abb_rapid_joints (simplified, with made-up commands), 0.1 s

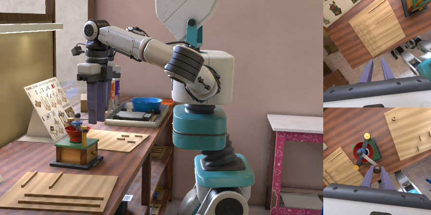R joints 114 24 -96 103 -71 88 -57, 415 -59 221, 6 0 -100, -71 -71 -4, 26. L joints 147 71 -125 110 -67 103 10, 371 370 273, 0 0 -100, -45 -89 0, 30. Torso joints 320. Base. Camera 170 1712 573, 1 -98 -19, -100 -1 3
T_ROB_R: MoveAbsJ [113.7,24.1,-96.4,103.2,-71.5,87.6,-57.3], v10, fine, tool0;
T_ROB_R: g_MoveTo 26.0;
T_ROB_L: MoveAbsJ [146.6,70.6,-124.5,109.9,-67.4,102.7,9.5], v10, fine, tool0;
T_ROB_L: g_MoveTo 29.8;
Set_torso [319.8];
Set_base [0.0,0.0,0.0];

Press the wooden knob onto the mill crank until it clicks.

T_ROB_R: MoveAbsJ [113.1,24.2,-96.7,103.6,-72.1,87.2,-57.2], v40, fine, tool0;
T_ROB_R: g_MoveTo 13.6;
Set_base [-0.2,-0.1,0.0];
